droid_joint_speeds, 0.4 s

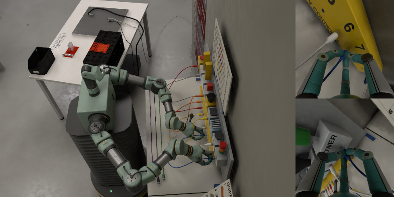R joints 92 61 -90 103 73 -66 -111, 647 -356 1041, 75 2 -66, -66 -2 -75, 6, tips 0 -6 142, 12 5 145, -13 4 145. L joints 72 -2 -95 77 48 -90 -64, 642 -105 876, 78 -4 -62, 62 -3 78, 6, tips 0 7 143, 12 -5 146, -13 -4 145. Torso joints 364. Base. Camera 447 -1100 2553, -7 62 -78, 99 -2 -11

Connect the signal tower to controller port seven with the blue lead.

[0.01, 0.03, 0.00, 0.07, 0.00, -0.04, 0.04, 0.92, 0.000, -0.023, 0.010, 0.053, 0.024, 0.028, -0.056, 0.024, 0.031, -0.01, 0.01, 0.00, 0.07, 0.00, -0.07, 0.05, 0.84, 0.000, 0.048, 0.017, 0.056, -0.032, 0.026, -0.052, -0.030, 0.023, 0.000, 0.000, 0.000, 0.000]
